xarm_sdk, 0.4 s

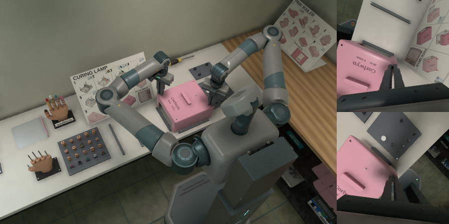R 380 -129 128, 0 0 -100, -82 -57 0, 7. L 573 85 127, 1 0 -100, 84 54 0, 7. Base. Camera -354 589 1464, 49 -30 -82, -47 -88 4
right.set_servo_cartesian([379.6, -129.3, 128.0, 180.0, 0.0, -55.4])
right.set_gripper_position(49)
left.set_servo_cartesian([573.0, 84.8, 127.4, 179.9, 0.4, 122.4])
left.set_gripper_position(49)
base.move(0.0, 0.0, 0.0)

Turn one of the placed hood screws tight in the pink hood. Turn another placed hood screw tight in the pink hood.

right.set_servo_cartesian([380.8, -129.3, 127.8, 179.8, 0.1, -56.5])
right.set_gripper_position(148)
left.set_servo_cartesian([572.3, 84.3, 126.5, 180.4, 0.2, 121.4])
left.set_gripper_position(148)
base.move(0.0, -0.1, 0.0)
